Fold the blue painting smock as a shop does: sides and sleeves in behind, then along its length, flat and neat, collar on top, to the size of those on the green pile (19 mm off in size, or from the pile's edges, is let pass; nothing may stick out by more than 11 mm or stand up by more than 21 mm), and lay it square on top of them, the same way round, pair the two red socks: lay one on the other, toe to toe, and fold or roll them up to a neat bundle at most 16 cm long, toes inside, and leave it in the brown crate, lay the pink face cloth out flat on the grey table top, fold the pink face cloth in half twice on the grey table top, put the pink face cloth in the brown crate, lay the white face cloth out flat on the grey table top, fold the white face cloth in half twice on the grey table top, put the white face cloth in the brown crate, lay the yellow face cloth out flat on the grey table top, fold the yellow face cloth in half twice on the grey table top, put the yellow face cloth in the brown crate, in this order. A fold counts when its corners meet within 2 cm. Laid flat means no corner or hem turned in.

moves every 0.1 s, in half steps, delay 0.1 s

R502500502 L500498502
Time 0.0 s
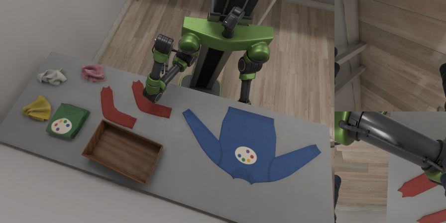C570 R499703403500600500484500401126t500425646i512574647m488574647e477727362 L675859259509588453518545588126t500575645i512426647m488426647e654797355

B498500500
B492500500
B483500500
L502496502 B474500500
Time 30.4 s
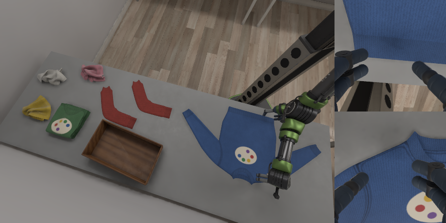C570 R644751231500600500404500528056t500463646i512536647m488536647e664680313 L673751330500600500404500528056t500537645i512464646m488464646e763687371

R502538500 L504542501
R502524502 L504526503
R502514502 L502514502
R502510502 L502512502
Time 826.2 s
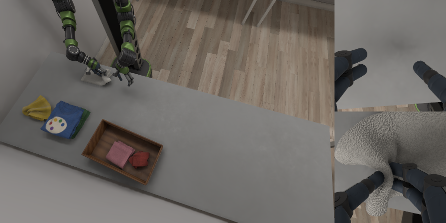C570 R379753413529595493407530522003t500485646i512505646m488505646e328686504 L429733387497596474415511551060t500539646i512462647m488462647e433686477

R470488509493500472500
R466490508493500472500i500481490
R464492510495500473500
R463494512495500473500m500481490
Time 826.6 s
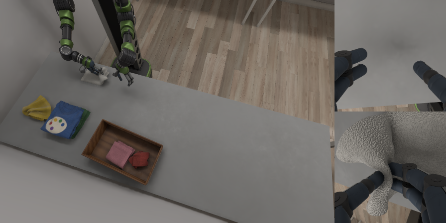C570 R375750414545589489414547520003t500485646i512505646m488504646e327686507 L429733387497596474415511551060t500539646i512462647m488462647e433686477

R463494512495500473500
R464494510492500474500
R466496510494500475500
R470500509494500477500
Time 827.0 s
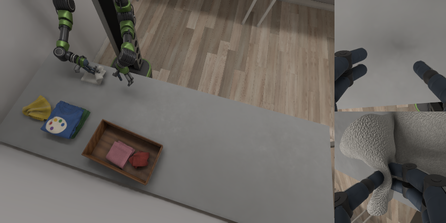C570 R367749416561578485424563518003t500484646i512504645m488504646e327686508 L429733387497596474415511551060t500539646i512462647m488462647e433686477

R470502509496498479500
R472504507496498479500
R472504509496500479500
R472502507494500479500
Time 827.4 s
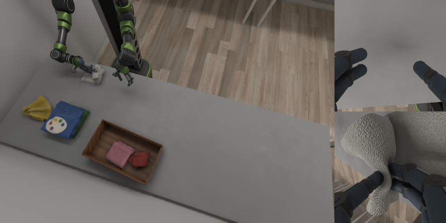C570 R363749417570570484432572515003t500484646i512504645m488504645e326686506 L429733387497596474415511551060t500539646i512462647m488462647e433686477

R474504508494500479500
R474506508496500477500
R476510508496500477500
R479508506496500479500
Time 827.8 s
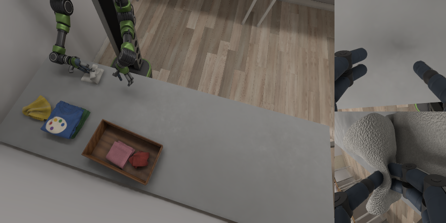C570 R358750418579559481443581513002t500484646i512504645m488504645e324686502 L428733387497596474415511551060t500539646i512462647m488462647e433686477

R485506506
hold
hold
R502498502
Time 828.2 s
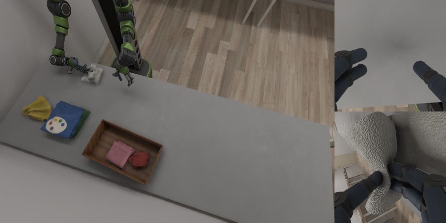C570 R355751419584551480451586511002t500484646i512504645m488504645e322685497 L428733387497596474415511551060t500539646i512462647m488462647e433686477

hold
R500498502500500498500
R493500503498500498500
R489500504498500498500
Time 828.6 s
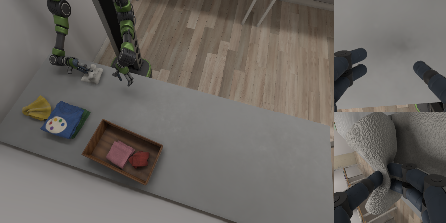C570 R356751419584551480451586511002t500484646i512504645m488504645e322685497 L429733387497596474415511551060t500539646i512462647m488462647e433686477

R487502506498500498500
R485502506499500496500
R485502506
R485500506
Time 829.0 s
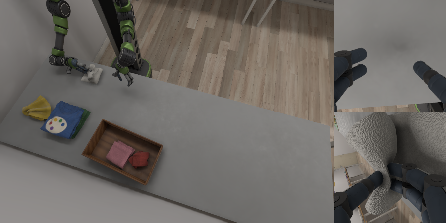C570 R353751420585549480452587511002t500484646i512504645m488504645e321685495 L428733387497596474415511551060t500539646i512462647m488462647e433686477

R485500504500500498500
R487500504
R491500505500500498500
hold
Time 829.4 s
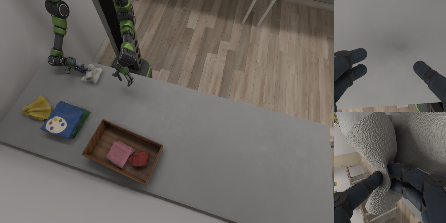C570 R351752420585548480453588511002t500484646i512504645m488504645e320684494 L428733387497596474415511551060t500539646i512462647m488462647e433686477

hold
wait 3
R502500500
hold
hold
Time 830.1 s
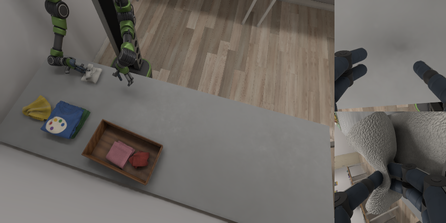C570 R350752420586548480454588511002t500484646i512504645m488504645e320684494 L428733387497596474415511551060t500539646i512462647m488462647e433686477

R502498502
hold
hold
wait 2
L482506511504494499500t500506500i500494500m500494500
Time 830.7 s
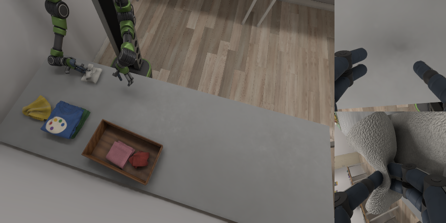C570 R351752420586548480454588511002t500484646i512504645m488504645e320684494 L428733387497596474415511551060t500539646i512462647m488462647e433686477

L464512518510488500500t500514500i500486500m500486500
L451514524514484500500t500519500i500480500m500481500
L449516526514484500500
L449516526514482500500i500491499
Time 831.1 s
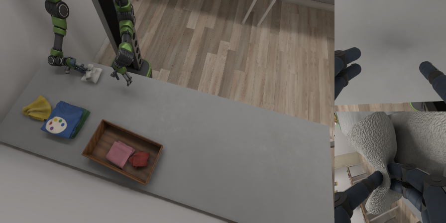C570 R351752420586548480454588511002t500484646i512504645m488504645e320684494 L424735389499598479412509546082t500551646i512451647m488451647e433686479

L451516528514482500500
L451516526514484502500
L449516526514484502500
L449516526514484502500m500499500
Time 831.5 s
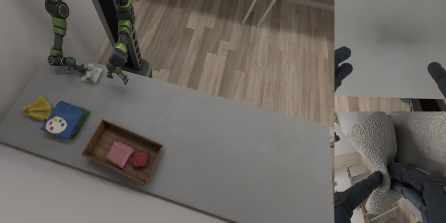C570 R351752420586548480454588511002t500484646i512504645m488504645e320684494 L414738393501599487407505537099t500559646i512442647m488443647e433686480

L449516526514482500500
L449516526514482500500
L451516524512484502500
L458518521508490501500
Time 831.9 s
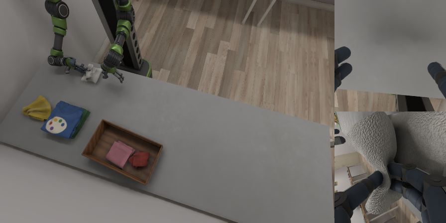C570 R351752420586548480454588511002t500484646i512504645m488504645e320684494 L405741398501600496404502527099t500559646i512442646m488442647e433686481

L465518516
L469518513
L470518511
L469518513
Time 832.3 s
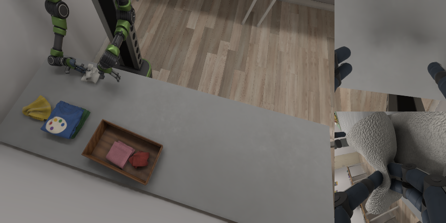C570 R350752420586548480454588511002t500484646i512504645m488503645e320684494 L398745401501600500403501523099t500559646i512442646m488442647e433686481

L470516511
L471518513
L474516512
L480510509
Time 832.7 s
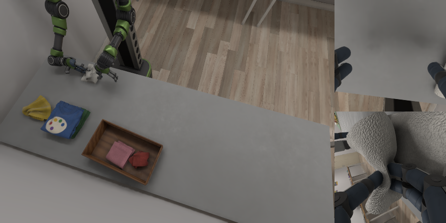C570 R350752420586548480454588511002t500484646i512504645m488503645e320684494 L392748403501600500403501523099t500559646i512442646m488442647e433686481

L491504505
hold
hold
hold
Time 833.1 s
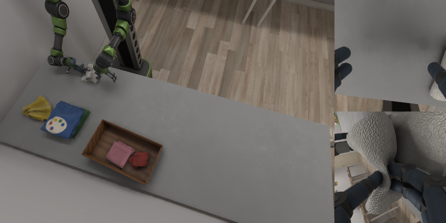C570 R350752420586548480454588511002t500484646i512504645m488503645e320684494 L390749403501600500403501523099t500559646i512442646m488442647e433686481

hold
hold
L502500500
hold
hold
L502498502
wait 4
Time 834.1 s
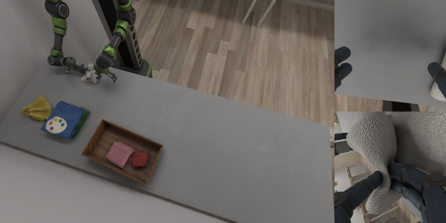C570 R350752420586548480454588511002t500484646i512504645m488503645e320684494 L390749403501600500403501523099t500559646i512442646m488442647e433686481

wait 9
L492504501503500509500
L482510499504500515500
L474512498504500521500
L474512498504500521500
L474512500504500523500
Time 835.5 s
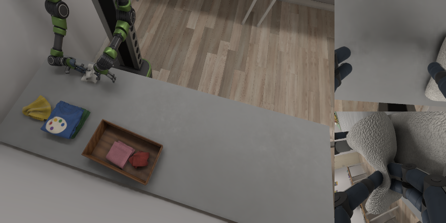C570 R350752420586548480454588511002t500484646i512504645m488503645e320684494 L387751403492600502403491523099t500559646i512442646m488442647e433686480

L474512500504500521500
L473508501504500515500
L475504506
L474500508
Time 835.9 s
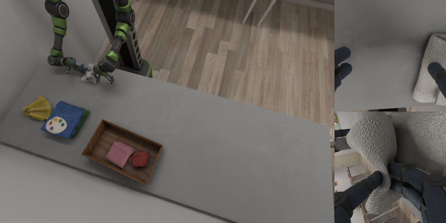C570 R350752420586548480454588511002t500484646i512504645m488503645e320684494 L382753403481598505404481522099t500559646i512442646m488442647e432686478

L474498508
L474498508
L476500508
L483500505
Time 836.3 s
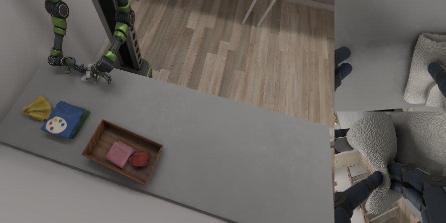C570 R350752420586548480454588511002t500484646i512504645m488503645e320684494 L377753404481598505405480522099t500559646i512442646m488442647e432686478

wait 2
L502498502
hold
Rt500528485
R502496502t500519490i500491495m500492495
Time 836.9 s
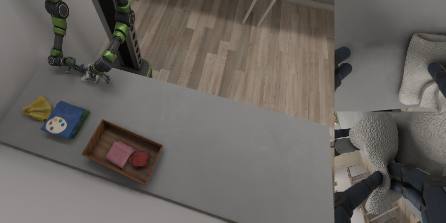C570 R350752420586548480454588511002t500484646i512504645m488503645e320684494 L375753404480598505405480522099t500559646i512442646m488442647e432686477

R504494501t500502497i500509500m500509500
R504492501t500490500i500520502m500521502
R504492501t500488500i500522502m500522502
R504492501t500486501i500519501m500520501
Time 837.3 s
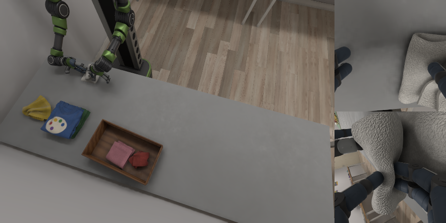C570 R351751420586548480454588511017t500481645i512515646m488515646e320685495 L375753404480598505405480522099t500559646i512442646m488442647e432686478

R504492501t500494500i500508500m500508500
R504492501t500499500i500501500m500502500
R504492501
R506492501
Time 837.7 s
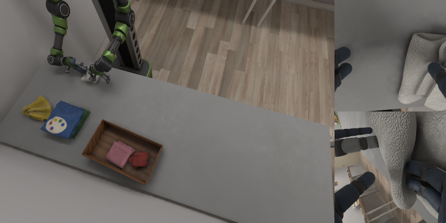C570 R351750420586548480454588511038t500472646i512527647m488527646e321685496 L375753404480598505405480522099t500559646i512442646m488442647e432686478

R504492501m500499500
R504492501
hold
hold
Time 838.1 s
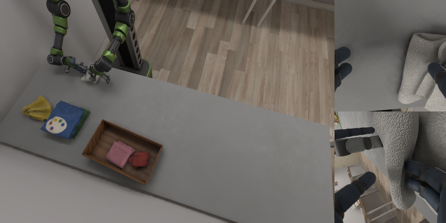C570 R352748420586548480454588511037t500473646i512526647m488526647e321685497 L375753404480598505405480522099t500559646i512442646m488442647e432686477

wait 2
R493498503
R485498506
R479498506
R478498508
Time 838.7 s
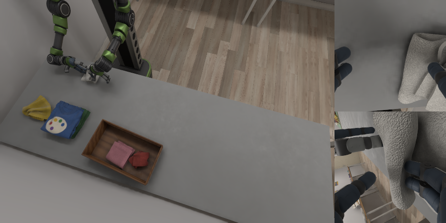C570 R351748420586548480454588511037t500473646i512526647m488526647e321685497 L375753404480598505405480522099t500559646i512442646m488442647e432686477

R478498508
R478498508
R477496506
R476496508
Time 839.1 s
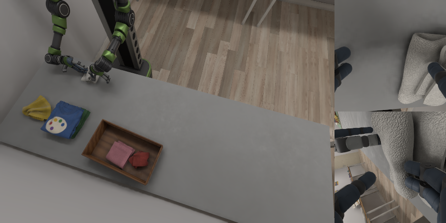C570 R347748421586547480454588511037t500473646i512526647m488526647e320685497 L375753404480598505405480522099t500559646i512442646m488442647e432686477

R474494508
R474494508
R474494508
R474494508
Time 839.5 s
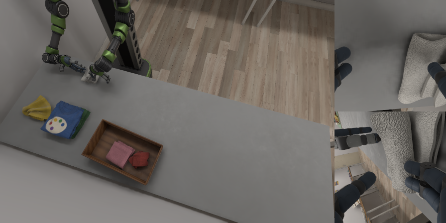C570 R342747422586547480454588511037t500473646i512526647m488526647e319685496 L375753404480598505405480522099t500559646i512442646m488442647e432686477

R470490509501500508500
R466486508504500515500
R466482510505500519500
R465482512504500521500
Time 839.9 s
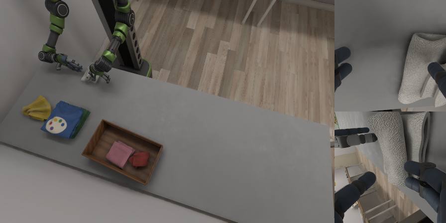C570 R337746423584551480450586511037t500473646i512526647m488526647e319685498 L375753404480598505405480522099t500559646i512442646m488442647e432686477

R464482510504500521500
R466484510504500521500
R477488506504500515500
hold
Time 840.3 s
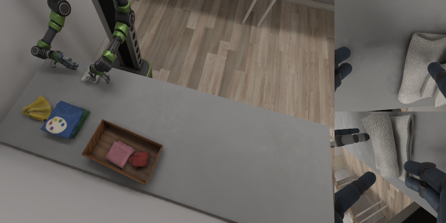C570 R330743425576562481440578514037t500473646i512526647m488526647e321686502 L375753404480598505405480522099t500559646i512442646m488442647e432686477

hold
hold
L506498503t500505500i500496500m500496500
L509498506498500498500t500513500i500488500m500487500
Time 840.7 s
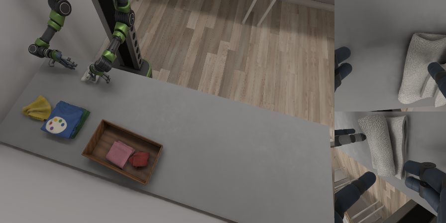C570 R328743425574565482437576515037t500473646i512526647m488526647e321686503 L375753404480598505405480522099t500559646i512442646m488442647e432686477

L511498506499500496500t500516500i500484500m500489501
L513500506499500496500i500488500m500490500
L513500506499500496500m500494500
L513500508499500496500
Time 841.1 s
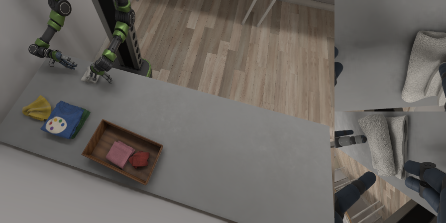C570 R329743425574565482437576515037t500473646i512526647m488526647e321686503 L378753405483598504404482523126t500575646i512426646m488428647e433686479

L511498508499500496500
L513498506499500496500
L513498506499500496500
L511500506499500496500
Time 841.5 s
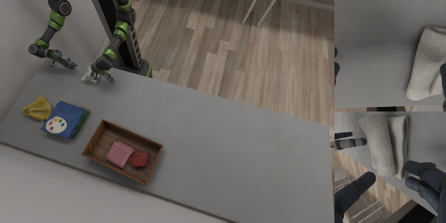C570 R329743425574565482437576515037t500473646i512526647m488526647e321686503 L379753406485599504404485523126t500576646i512426647m488426647e433686480

L507500509
L504502511
L502502513500500498500
L500502512
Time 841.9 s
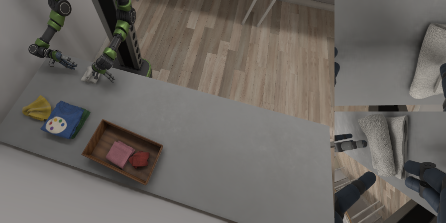C570 R329743425574565482437576515037t500473646i512526647m488526647e321686503 L381754407487599503404486523126t500576646i512426647m488426647e434686482

L498500512498500498500
L498500512498500498500
L494502509
L490502508
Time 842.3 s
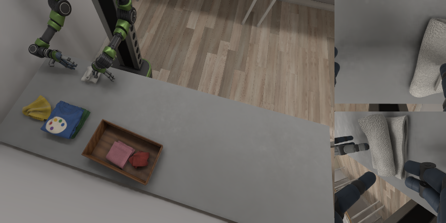C570 R329743425574565482437576515037t500473646i512526647m488526647e321686503 L380754409488599503403488523126t500576646i512426647m488426647e434686483

L488504508
L486502508
L487502506
L485500506
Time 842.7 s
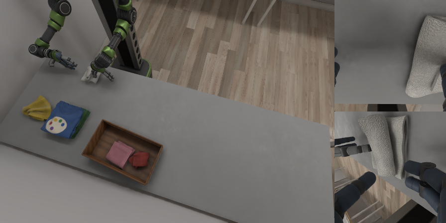C570 R328743425574565482437576515037t500473646i512526647m488526647e321686503 L378755411489599503403488523126t500576646i512426647m488426647e434686483

L485500506500500498500
L485500506
L485500504
L485500506498500500500
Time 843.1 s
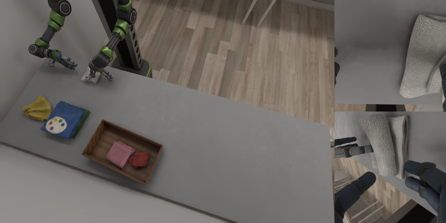C570 R328743425574565482437576515037t500473646i512526647m488526647e321686503 L375755411490599503403489523126t500576646i512426647m488426647e434686482

L485500506
L485502506
L483502505500500498500
L483502505
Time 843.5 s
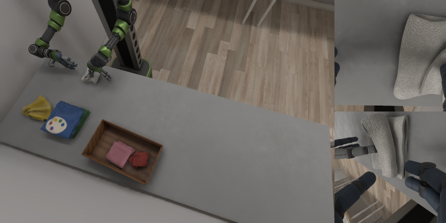C570 R329743425574565482437576515037t500473646i512526647m488526647e321686503 L372755412490599502403490523126t500576646i512426647m488426647e434686482

L485500506
L485502506498500498500
L485502506
L487502506
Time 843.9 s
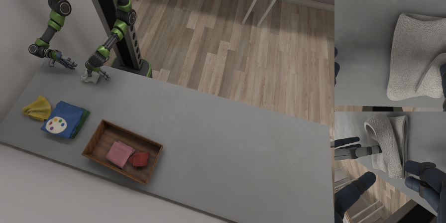C570 R328743425574565482437576515037t500473646i512526647m488526647e321686503 L369756412492600502403491523126t500576646i512426647m488426647e434686481

L491500505
hold
hold
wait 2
R493496505503500509500 L495498503
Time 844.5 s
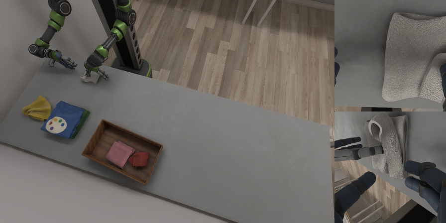C570 R328743425574565482437576515037t500473646i512526647m488526647e321686503 L367756413492600502403492523126t500575646i512426647m488426647e433686480

R487492506504500515500 L491500505500500498500
R485490507505500519500 L487500504
R483490507504500521500 L487500504
R483492507504500523500 L485498504498500498500
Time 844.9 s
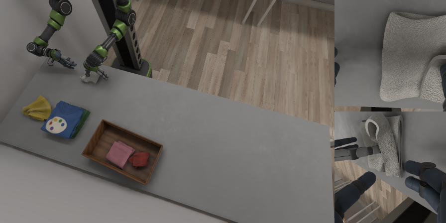C570 R327742426570570483432572516037t500473646i512526647m488526647e323686504 L366756413493600502403492523126t500575646i512426647m488426647e433686480

R482492509504500523500 L485500506
R482490509506500521500 L485498506
R482488509506500523500 L485498507
R483490507506500523500 L483498507
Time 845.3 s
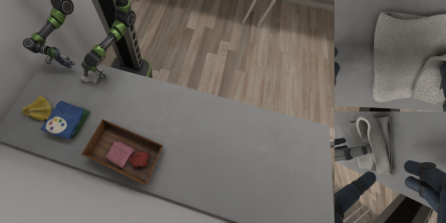C570 R323741427559579486423561518036t500473646i512526647m488526647e324686507 L363756414494600502403494523126t500575646i512426647m488426647e432686479

R483490507506500523500 L481498507500500498500
R483490507506500523500 L481498507
R483490507504500521500 L483498505498500498500
R489494506504500515500 L487498504
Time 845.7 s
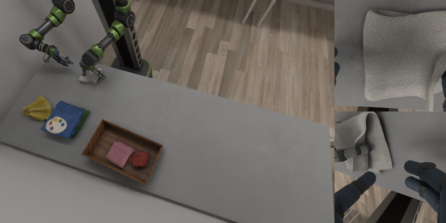C570 R319739429545589489414547520036t500473646i512526647m488526647e326686509 L359756415495600502403495523126t500575646i512426647m488426647e431686477

hold
R500498502
hold
hold
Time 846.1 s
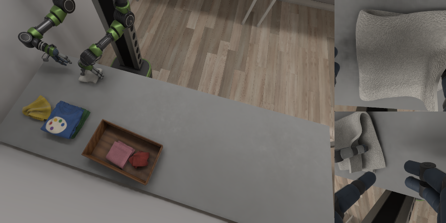C570 R317739429541591490412542521036t500473646i512526647m488526647e326686510 L358756415495600501403495523126t500575646i512426647m488426647e431686477

L498494502
L495492503
L491488505500500498500
L491488505
L489488504
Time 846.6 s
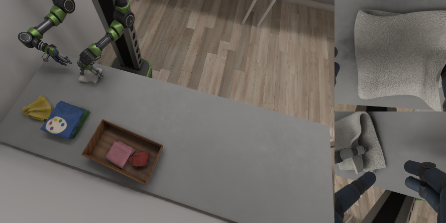C570 R317739429541591490412542521036t500473646i512526647m488526647e326686510 L357755415496600501403496523126t500575646i512426647m488426647e431686477

L489488504500500498500
L489486504498500498500
L491482505498500498500
L491482505499500496500
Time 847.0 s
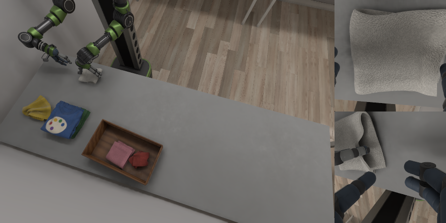C570 R317739429541591490412542521036t500473646i512526647m488526647e326686510 L355753416497600501403497523126t500575646i512426647m488426647e430686476

L489482504
L489482504499500496500
L489480502
L493476503
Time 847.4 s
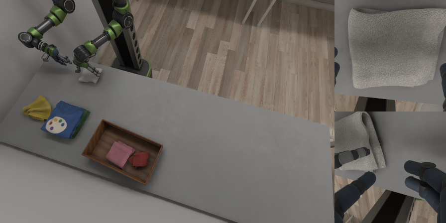C570 R317739429541591490412542521036t500473646i512526647m488526647e326686510 L353750416499600500403499523126t500575646i512426647m488426647e429686475

L495472503
L497470504
L500472502
L500480502
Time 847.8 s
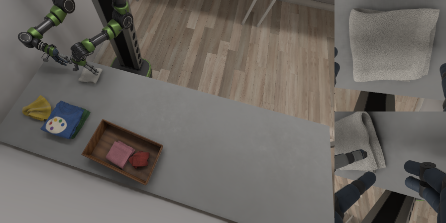C570 R317739429541591490412542521036t500473646i512526647m488526647e326686510 L352745416500600500403500523126t500575646i512426647m488426647e429686475

hold
hold
L502498500
hold
hold
